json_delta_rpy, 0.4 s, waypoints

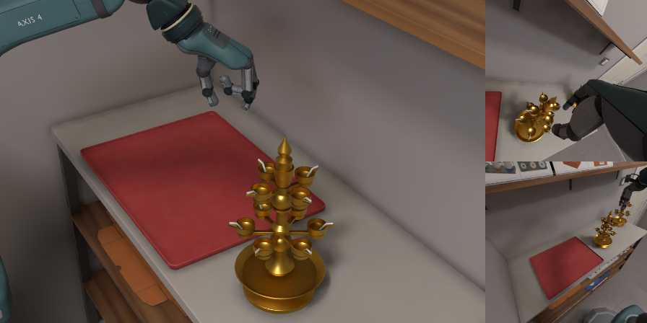R 492 -308 405, 9 8 -99, 68 -73 0, 22, tips 15 21 124, 15 72 126, 6 44 74. Base. Camera -29 -1129 930, 46 70 -55, 83 -55 0

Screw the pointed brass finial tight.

{"done": true}
